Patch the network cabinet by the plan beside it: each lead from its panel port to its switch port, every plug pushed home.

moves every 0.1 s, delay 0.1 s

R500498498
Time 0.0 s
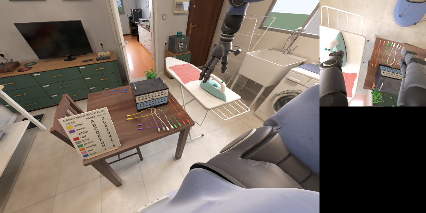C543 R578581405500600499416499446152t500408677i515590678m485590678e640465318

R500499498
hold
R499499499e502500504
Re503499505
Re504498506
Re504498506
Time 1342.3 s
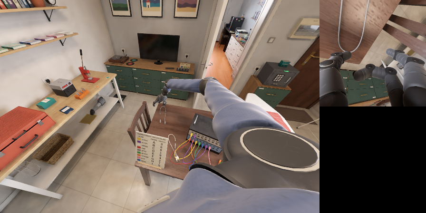C543 R492726497466592519408471474058t500430674i515546678m485475619e572596396

hold
hold
hold
hold
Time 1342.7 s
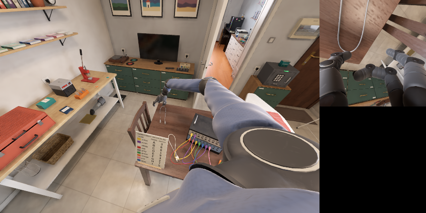C544 R492726497466592519408471474058t500430674i515546678m485475619e573596396

hold
R499497498
hold
hold
hold
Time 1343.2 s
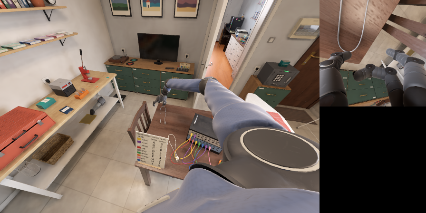C544 R492726497466592519408471474058t500430674i515546678m485475619e573596396

R501494492500499500500
R503490484499498499500
R506487472499496499500
R508487461498494498500
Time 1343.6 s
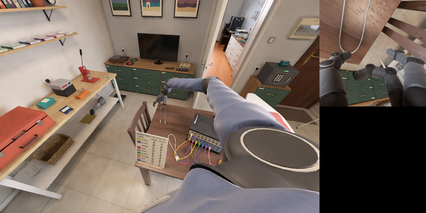C544 R494723491467593517408472472058t500430674i515546678m485475619e580593395

R511492451497493498500
R511497446496491498500
R512501444495490498500e524493493
R511501444495490498500
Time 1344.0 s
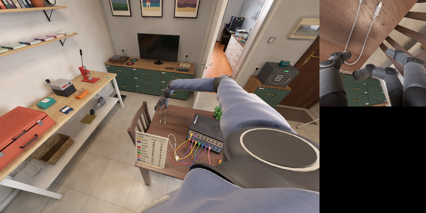C543 R498722470468594509411474462058t500430674i515546678m485475619e594589392

R512501443495491498500
R513501442494491498500
R512500443494490498500
R512501444495490498500e516495493
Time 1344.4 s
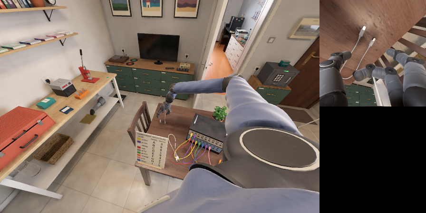C543 R504722446470596499416474453058t500430674i515546678m485475619e605587388

R513502443495490498500e516495493
R512502442495490499500e516497492
R512501442495490499500e515498492
R512501443494491499500
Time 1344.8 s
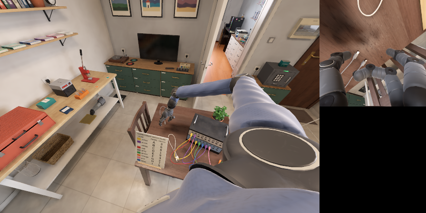C543 R509723422473596490422473443058t500430674i515546678m485475619e613585384

R513502443494491499500
R512503444495491499500
R511503447496493500500
R510505452496494500500
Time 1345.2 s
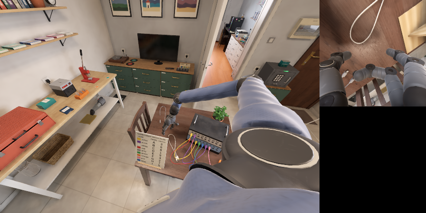C543 R514725399476595481429470436058t500430674i515546678m485475619e620584380

R507508466497496500500
R504511478e499503500
R502509488e498502501
R501504493
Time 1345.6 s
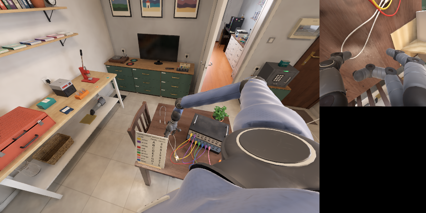C543 R517729389477595478431468435058t500430674i515546678m485475619e621585379

R501502495
hold
R500499498
hold
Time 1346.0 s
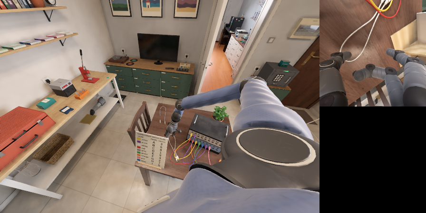C543 R517730388477595478431468435058t500430674i515546678m485475619e622585378

hold
hold
hold
R500499499
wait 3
R500505499
R500510499
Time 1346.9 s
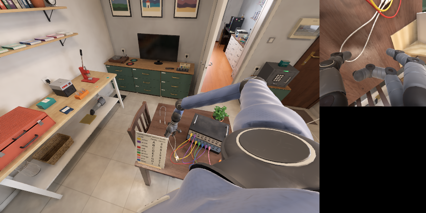C543 R517731388477595478431468435058t500430674i515546678m485475619e621586379

R500511499
R500509499
R500509498
R499508498
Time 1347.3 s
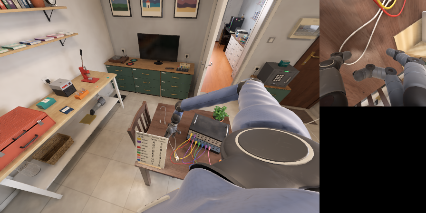C543 R517736388477595478431468435058t500430674i515546678m485475619e620588379

R499504499
hold
R500499499t500500499
Rt500501500
Rt500499499
R501498502t500501500
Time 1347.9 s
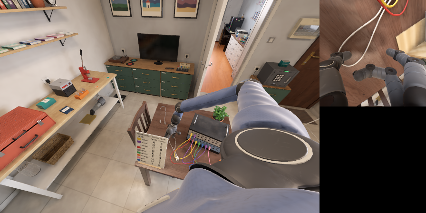C543 R517737388477595478431468435058t500430674i515546678m485475619e619589379

R503498506
R505498512
R507498518
R509498524500501500500
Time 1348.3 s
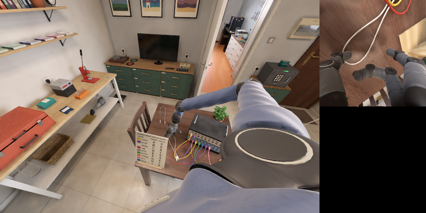C543 R519737393477595478431468435057t500431674i515546678m485475619e619589379

R510498527500503500500
R510499529501505500500
R509499529502506500500
R510499528503506500500t500499501
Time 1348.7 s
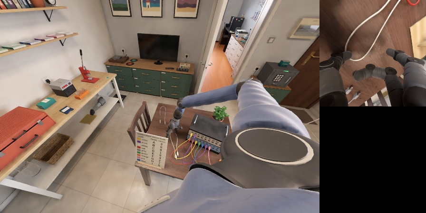C543 R523737405475595480428468439057t500431674i515546678m485475619e619588379

R511499528503506500500e500497501
R511499528503506500500
R511499528503506500500t500500499
R512499528503506501500t500500499
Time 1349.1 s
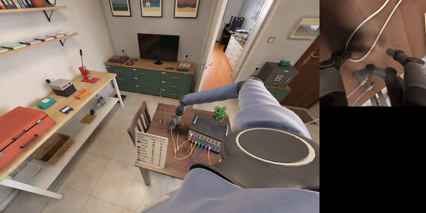C543 R528737418473595486422470444057t500431674i515546678m485475619e620587379

R513499527503506501500
R514499526504506501500
R514498526504506501500
R514498526503506501500
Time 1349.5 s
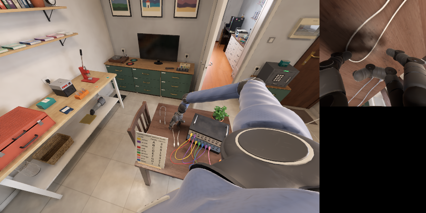C543 R533738430471595492418471450057t500431674i515546678m485475619e621587378

R514498527503506500500
R514499527503506500500
R515498527503506501500
R515498526503505501500e496500503
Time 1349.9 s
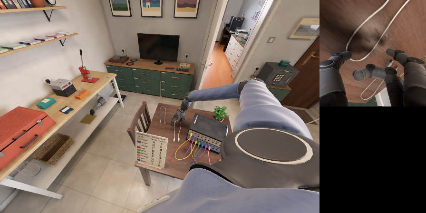C543 R540738442470595498415472456057t500431674i515546678m485475619e622587378

R515498526504505501500
R515498526504505501500
R517499525503505501500
R517498524503505501500
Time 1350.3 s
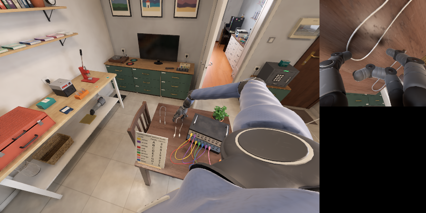C543 R546738454468595504412472461056t500431674i515546678m485475619e621587378

R517498524503505501500
R518498525503505501500
R518498525503504501500
R518498524503504501500
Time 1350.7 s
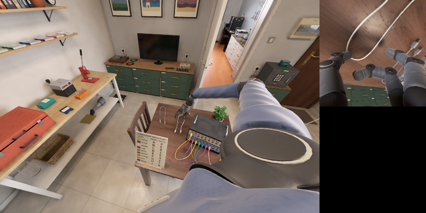C543 R554738465467594509410472466057t500431674i515546678m485475619e621588378

R517498524504505501500
R515498525504505501500
R513498526503505501500
R508498528503505502500
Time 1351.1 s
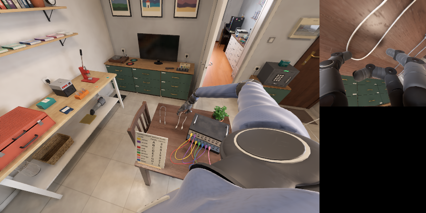C543 R560738477467593515408472471057t500431674i515546678m485475619e618590379

R503498530503504502500
R498498529503502500500e472511513
R490499528e466511514
R484498525502500500500e464513515
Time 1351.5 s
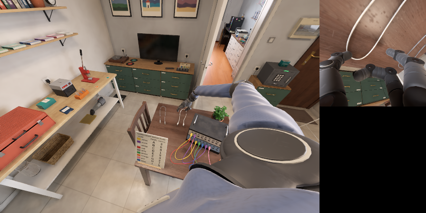C543 R560737490466592519408471474057t500431674i515546678m485475619e609594383

R479499521
R474498517
R471499511
R469499506
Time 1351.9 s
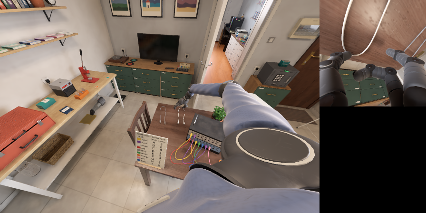C543 R550738498466592520408471473058t500430673i515546678m485475619e598597388

R468498502
R467498497t500501501
R467498493
R470498487
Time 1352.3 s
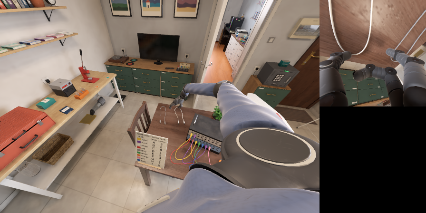C544 R537738498466592520408472474059t500429674i515546678m485475619e593598389

R471498483499500501500
R476498479498499500500
R478499475497498500500e496500502
R482499473497497500500e498498502
